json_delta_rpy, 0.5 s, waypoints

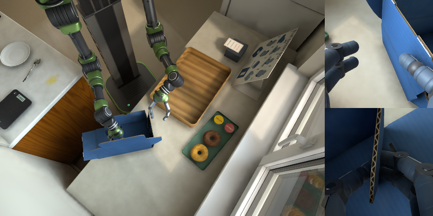R 598 -372 827, 36 -40 -84, -74 -67 0, 0, tips 0 -8 145, 12 8 146, -12 5 146. L 629 -77 951, 64 -60 -49, -68 -73 0, 52, tips 0 35 145, 12 -34 146, -12 -34 147. Base. Camera 999 -258 2120, -32 18 -93, 56 83 -3

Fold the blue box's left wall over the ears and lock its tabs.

{"right": {"position": {"x": -1.2, "y": 1.1, "z": -12.6}, "rotation": {"roll": 0.5, "pitch": 0.5, "yaw": -0.1}, "thumb": {"thumb_x": 0.0, "thumb_y": 21.1, "thumb_z": -12.1}, "index": {"index_x": 0.0, "index_y": -15.7, "index_z": -6.8}, "middle": {"middle_x": 0.0, "middle_y": -15.1, "middle_z": -7.2}}, "left": {"position": {"x": 19.8, "y": -67.8, "z": 2.8}, "rotation": {"roll": 5.3, "pitch": 5.2, "yaw": 6.4}, "grip": 0.42, "thumb": {"thumb_x": 0.0, "thumb_y": 0.3, "thumb_z": 0.0}, "index": {"index_x": 0.0, "index_y": -0.4, "index_z": 0.0}, "middle": {"middle_x": 0.0, "middle_y": 0.2, "middle_z": 0.1}}}
